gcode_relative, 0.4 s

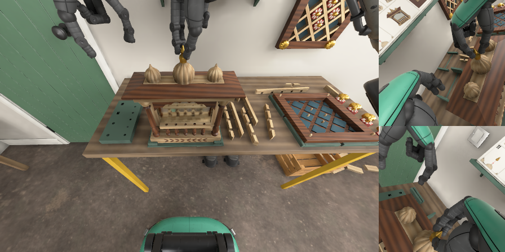R 480 12 316, 7 16 -98, 85 51 15, 8, tips 15 34 125, 24 56 126, 7 57 126, -10 40 66, -21 39 59. L 481 165 328, -2 -11 -99, -78 62 -5, 72, tips 15 -3 124, 24 -90 125, 6 -91 125, -10 -41 66, -21 -39 59. Base. Head 0 38. Camera 181 0 423, 63 0 -78, 0 -100 0

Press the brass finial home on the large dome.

T1 G91 G1 X-0.6 Y0.1 Z-1.7 A0.0 B0.0 C0.0 S0.0
T1 M100 (thumb) 1.7 11.9 -2.7
T1 M100 (index) -0.5 -3.4 -1.6
T1 M100 (middle) -0.8 -1.7 -1.6
T1 M100 (ring) 0.0 -0.3 -2.9
T1 M100 (little) -0.3 0.0 -2.1
T2 G91 G1 X0.0 Y0.0 Z0.0 A0.0 B0.0 C0.0 S72.0
